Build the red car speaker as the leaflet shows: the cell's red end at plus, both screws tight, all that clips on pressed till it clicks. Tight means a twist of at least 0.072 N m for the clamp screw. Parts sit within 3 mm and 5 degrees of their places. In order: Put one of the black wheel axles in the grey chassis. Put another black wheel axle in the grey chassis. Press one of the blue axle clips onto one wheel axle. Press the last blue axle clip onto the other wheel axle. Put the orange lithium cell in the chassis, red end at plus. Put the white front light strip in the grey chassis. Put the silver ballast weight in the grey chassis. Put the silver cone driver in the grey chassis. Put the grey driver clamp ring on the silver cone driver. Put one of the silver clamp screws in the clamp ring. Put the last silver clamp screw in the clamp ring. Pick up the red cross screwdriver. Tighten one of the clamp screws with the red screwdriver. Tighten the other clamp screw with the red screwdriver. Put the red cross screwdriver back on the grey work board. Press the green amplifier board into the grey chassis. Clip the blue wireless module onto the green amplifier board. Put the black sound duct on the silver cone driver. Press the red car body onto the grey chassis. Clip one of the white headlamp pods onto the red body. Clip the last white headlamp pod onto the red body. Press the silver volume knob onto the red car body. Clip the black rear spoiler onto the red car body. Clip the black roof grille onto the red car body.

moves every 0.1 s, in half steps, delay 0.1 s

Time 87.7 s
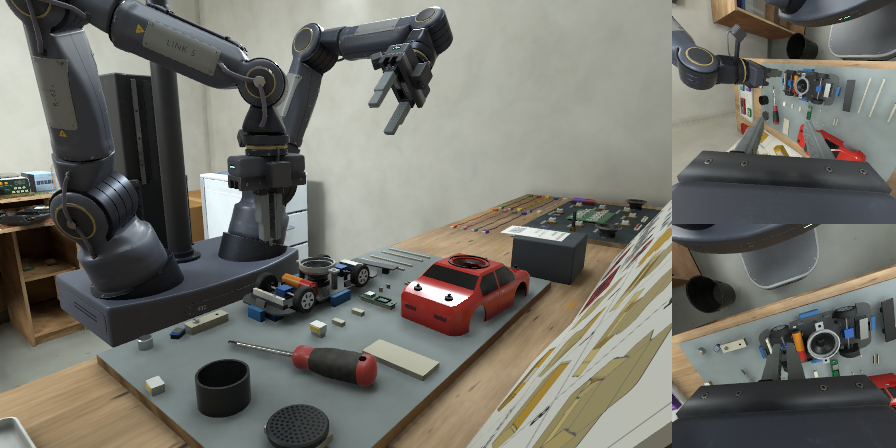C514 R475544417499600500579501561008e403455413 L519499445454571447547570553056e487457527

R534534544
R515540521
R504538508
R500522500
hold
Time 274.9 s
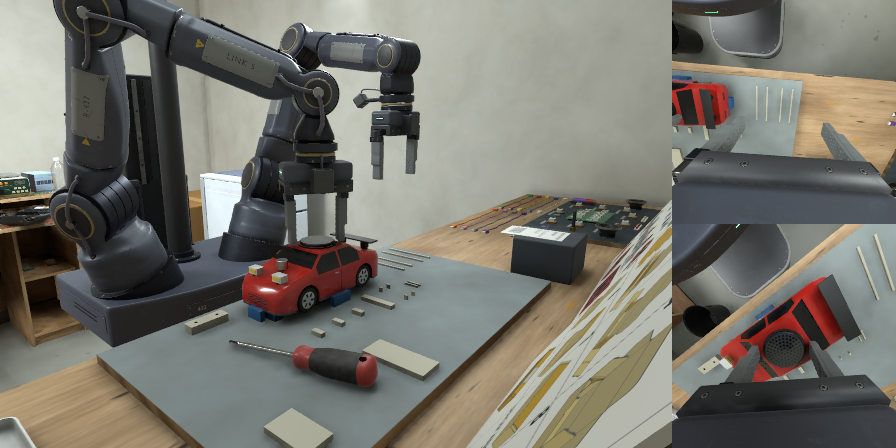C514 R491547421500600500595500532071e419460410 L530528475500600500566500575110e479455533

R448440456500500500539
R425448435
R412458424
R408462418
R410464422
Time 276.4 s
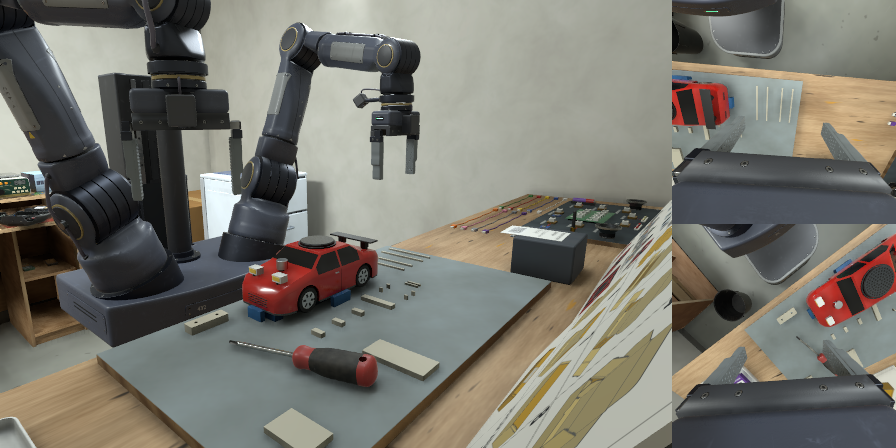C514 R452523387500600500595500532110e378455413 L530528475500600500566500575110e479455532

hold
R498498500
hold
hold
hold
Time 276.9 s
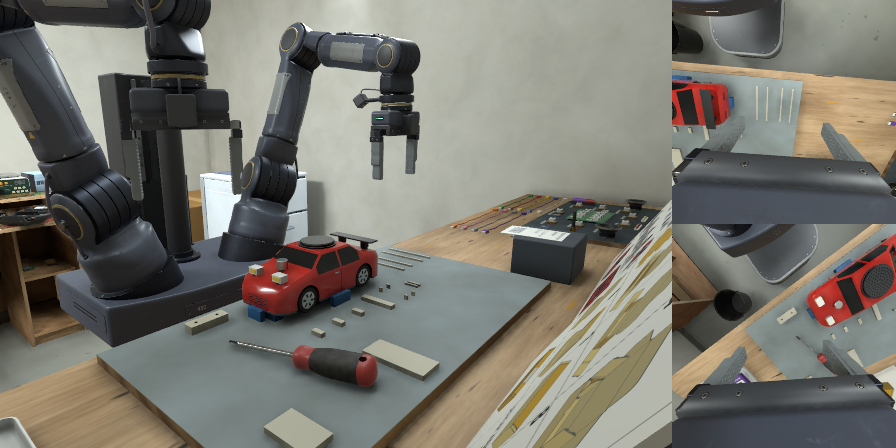C514 R452523387500600500595500532110e379455413 L530528475500600500566500575110e479455532

hold
hold
hold
hold
hold
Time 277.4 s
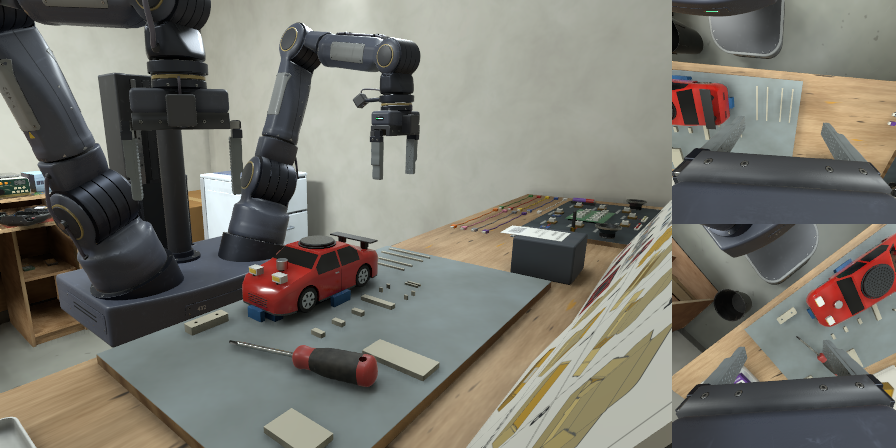C514 R452523387500600500595500532110e379455413 L530528475500600500566500575110e479455532

done
